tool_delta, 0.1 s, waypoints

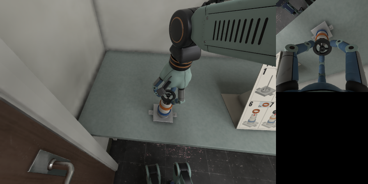R 116 384 274, 0 100 1, -39 -1 92, 48, tips 0 -32 146, 29 16 146, -28 15 146. Base. Camera 1365, 0 80 60, 100 0 0

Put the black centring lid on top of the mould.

R498501515500500499486t500510497i486493495m515493495 B500500500
